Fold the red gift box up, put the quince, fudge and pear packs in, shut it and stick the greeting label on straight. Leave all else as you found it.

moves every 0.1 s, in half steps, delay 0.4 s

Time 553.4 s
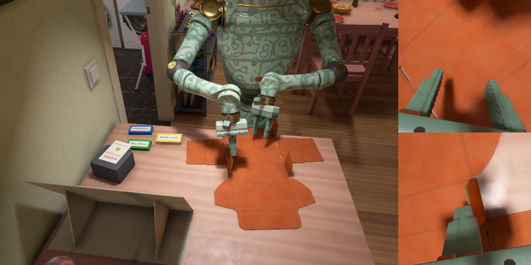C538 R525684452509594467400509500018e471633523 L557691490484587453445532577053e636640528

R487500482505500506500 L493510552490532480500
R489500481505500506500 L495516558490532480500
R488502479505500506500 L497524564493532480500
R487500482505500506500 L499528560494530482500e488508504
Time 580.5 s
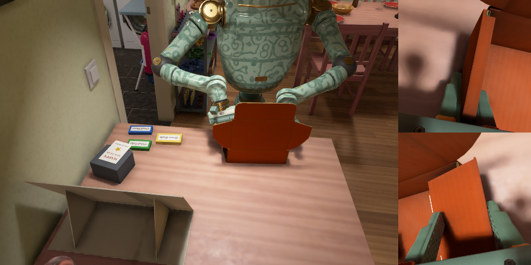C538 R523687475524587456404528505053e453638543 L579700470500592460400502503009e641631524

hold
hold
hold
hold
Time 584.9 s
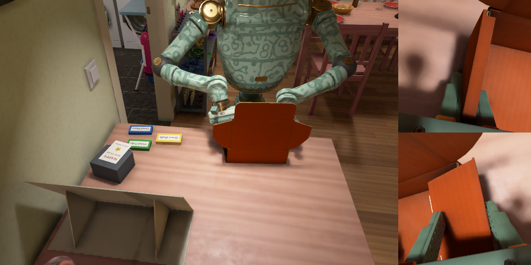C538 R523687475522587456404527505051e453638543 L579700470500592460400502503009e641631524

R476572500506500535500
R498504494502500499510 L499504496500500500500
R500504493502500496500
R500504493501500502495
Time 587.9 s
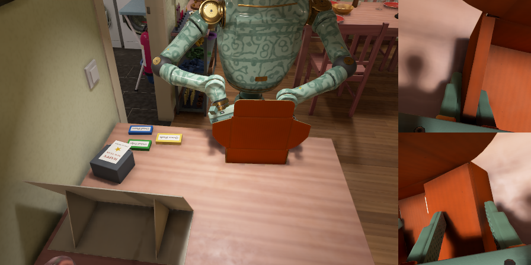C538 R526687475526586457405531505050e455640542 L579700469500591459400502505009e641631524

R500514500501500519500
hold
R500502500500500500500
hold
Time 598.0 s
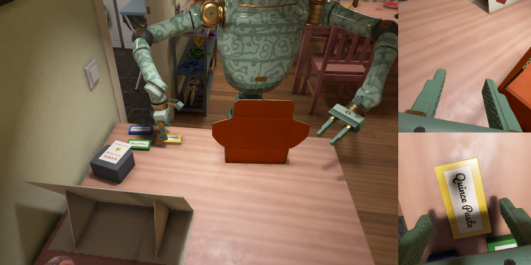C538 R459693497512599499494500400084e432613562 L603660445427550453447501584046e671597527

R500522500500502500500
R500544500
R498552501 L500500500
R500540500
R500522500
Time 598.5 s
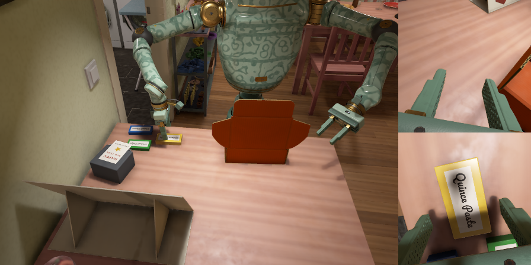C538 R459693497512599499494500400084e432614562 L603660446427550453446501584046e671596527

hold
hold
R498498501500500500471
hold
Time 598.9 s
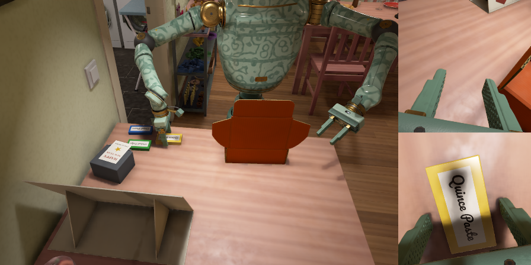C538 R459703497512599499493500400084e434619561 L603660445427550453446501584046e671596527

R500500500
hold
hold
hold
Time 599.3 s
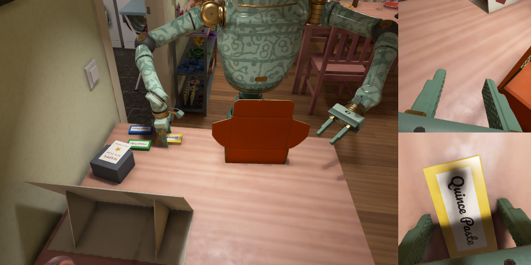C538 R459703497512599499493500400057e434619561 L603660446427550453446501584046e671596527

R503460500500502500500
R509424499500506500500
R522424496498516501500
R539450492500526500500
R549470489499532498500
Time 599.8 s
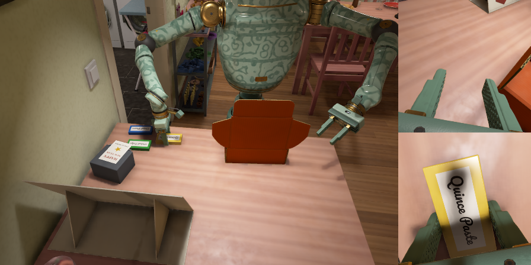C538 R459701497512599500493500400057e433618561 L603660445427550453446501584046e671596527

R552478487499534498500
R553480489499536498500
R555480490500538497500
R553482489502538499500
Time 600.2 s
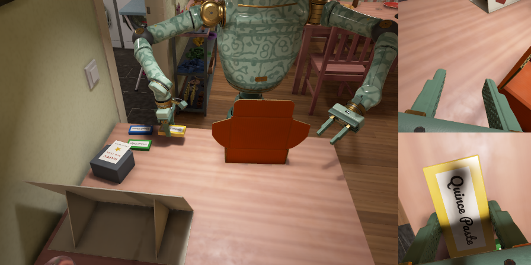C538 R466689495511599497477500403057e432614561 L603660446427550453446501584046e671596527

R553482489502536499500
R553482489499536498500
R553480489499536498500
R555480490500536500500
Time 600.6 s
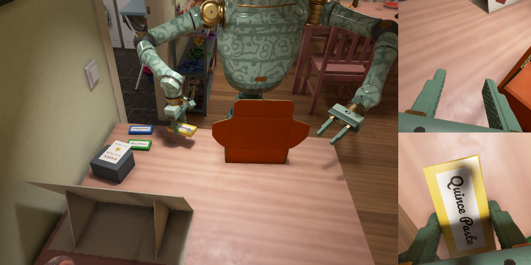C538 R477685493510599494452500413057e435618557 L603660446427550453446501584046e671596527

R555482490500538500500
R553482489499538498500
R555482487500536497500
R559482490502536499500
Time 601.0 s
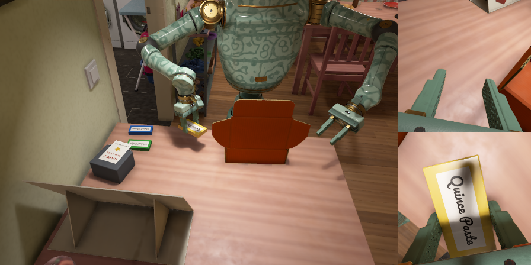C538 R488682490509599491431500428057e438621551 L603660446427550453446501584046e671596527

R562486490502538499500
R568488488499538498500
R571492486499536498500
R577494487500536500500
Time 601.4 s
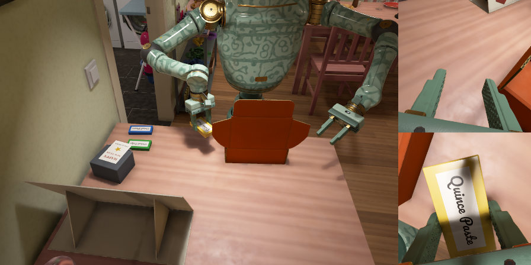C538 R499678487506599490414500449057e444625544 L603660446427550453446501584046e671596527

R581496489500538500500
R582498488499538498500
R581500486499536498500
R572516487502530499500
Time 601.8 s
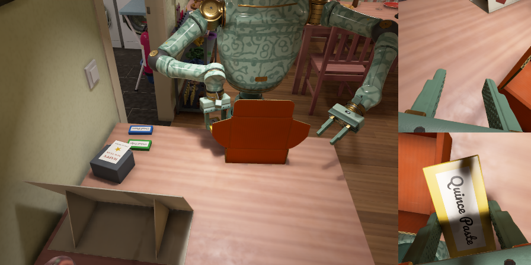C538 R514677484503599488404500473057e454628533 L603660446427550453446501584046e671596527

R555528490500524500500
R530522493499514498500
R510508497
hold
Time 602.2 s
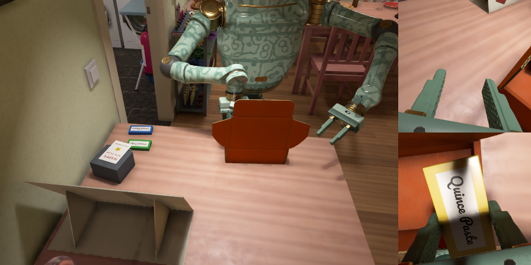C538 R530678481500599488400500498057e467630523 L603660445427550453446501584046e671596527

hold
R499536491
R500574483
R501586487
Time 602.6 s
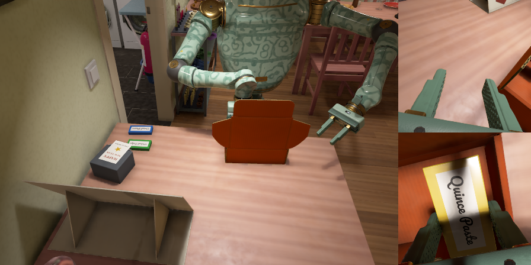C538 R534681480500599488400500505057e471632522 L603660446427550453446501584046e671596527

R498576494
R500558500
R500542503
R500520503
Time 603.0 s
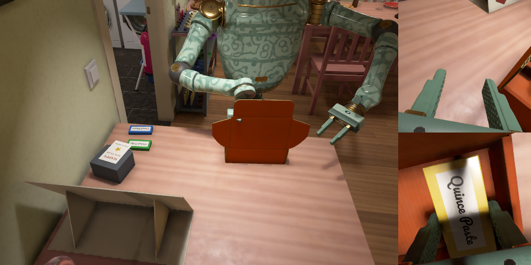C538 R534693478500599488400500505057e474638524 L603660445427550453446501584046e671596527

R498506501
hold
hold
R500498500
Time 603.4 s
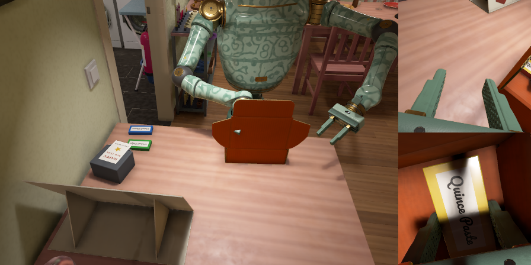C538 R534702478500599488400500505057e476642527 L603660446427550453446501584046e671596527

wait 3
R501500502500500500509
hold
R500498503
R499466506
R500422507
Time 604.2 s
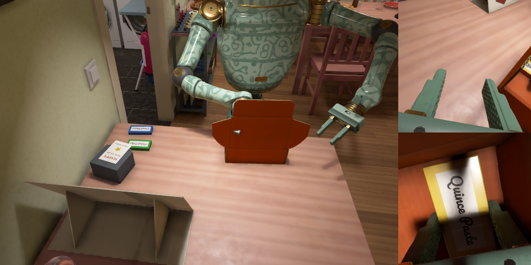C538 R534702478500599488400500505066e476642527 L603660446427550453446501584046e671596527

R499394508
R495390511501498502515
R471418514498488501500
R437454516497474500500
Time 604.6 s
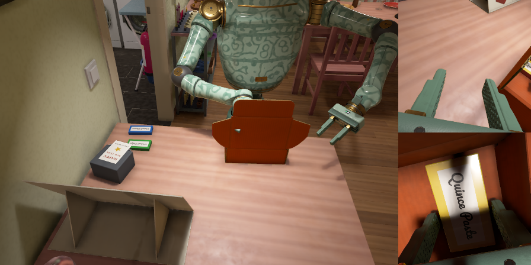C538 R534695479500599488400500505066e474639525 L603660445427550453446501584046e671596527

R415482519497464500500
R408490519497460500500
R407494518496460501500
R407494515497460502500
